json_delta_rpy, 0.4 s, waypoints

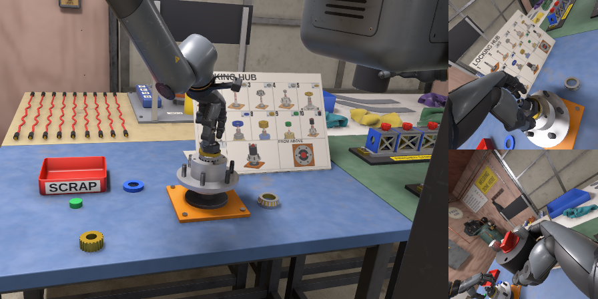R 349 -351 346, 41 88 -26, 91 -42 0, 77, tips 9 1 123, 28 93 125, 6 95 125, -17 96 121. L 479 21 174, 0 0 -100, -65 76 0, 55, tips 17 -10 124, 27 -82 125, 6 -82 124, -13 -41 66. Base. Camera -294 539 505, 76 -55 -36, -56 -83 8

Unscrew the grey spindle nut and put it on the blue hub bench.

{"right": {"position": {"x": -0.5, "y": -0.8, "z": 1.9}, "grip": 0.64, "thumb": {"thumb_x": 10.0, "thumb_y": 42.0, "thumb_z": -4.0}, "index": {"index_x": -1.9, "index_y": -24.2, "index_z": -0.2}, "middle": {"middle_x": 0.0, "middle_y": -14.0, "middle_z": -0.8}, "ring": {"ring_x": 1.0, "ring_y": -6.4, "ring_z": 0.6}}, "left": {"position": {"x": -0.6, "y": 2.3, "z": -2.6}, "rotation": {"roll": 0.0, "pitch": 0.2, "yaw": -51.7}, "grip": 0.57, "thumb": {"thumb_x": 0.0, "thumb_y": -1.0, "thumb_z": 0.0}, "index": {"index_x": 0.0, "index_y": 0.0, "index_z": -1.0}, "middle": {"middle_x": 0.0, "middle_y": -1.0, "middle_z": -0.1}, "ring": {"ring_x": 0.0, "ring_y": 0.5, "ring_z": -0.5}}}
